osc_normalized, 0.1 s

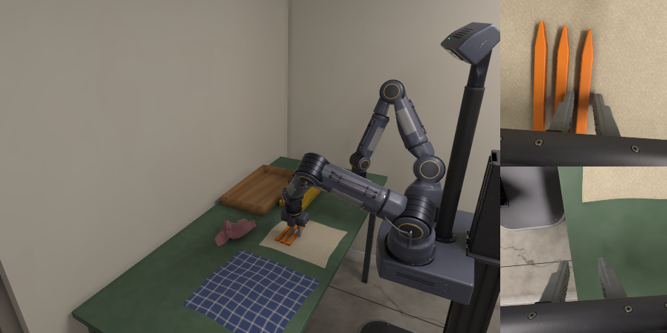R 327 -188 99, 0 0 -100, 100 -2 0, 36. L 525 25 21, -1 -21 -98, -100 3 0, 24. Base. Camera 7 1233 922, 48 -78 -40, -86 -51 -4

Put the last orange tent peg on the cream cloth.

[0.000, 0.000, 0.000, 0.000, 0.000, 0.000, 0.35, 0.001, -0.003, 0.001, 0.000, 0.000, 0.000, 0.57, 0.000, 0.000, 0.000]
